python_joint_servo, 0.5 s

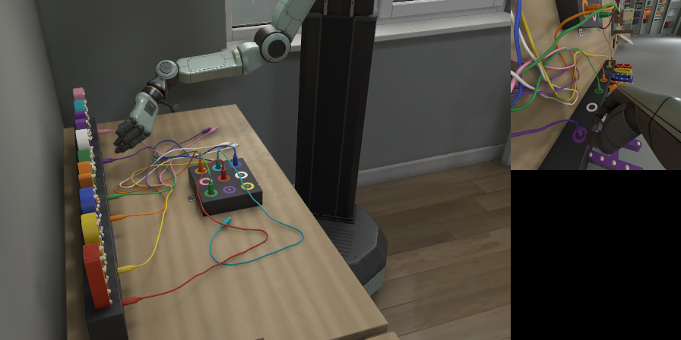R joints 59 24 62 54 -48 -133, 550 -546 101, 41 -69 -60, 86 52 0, 9, tips 20 37 148, 21 76 150, 8 53 84, -14 48 77. Torso joints 737. Base. Camera 1710 186 840, -82 -22 -53, -26 97 -1
arm.servo_j([1.032, 0.422, 1.077, 0.947, -0.838, -2.324])
arm.gripper.move(0.009)
arm.move_thumb(0.020, 0.037, 0.148)
arm.move_index(0.021, 0.076, 0.150)
arm.move_middle(0.008, 0.053, 0.084)
arm.move_ring(-0.014, 0.048, 0.077)
torso.move(0.737)
base.move(0.000, 0.000, 0.000)

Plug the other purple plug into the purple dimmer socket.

arm.servo_j([1.032, 0.404, 1.113, 0.936, -0.848, -2.306])
arm.move_thumb(0.020, 0.036, 0.148)
arm.move_middle(0.008, 0.053, 0.089)
arm.move_ring(-0.014, 0.048, 0.079)
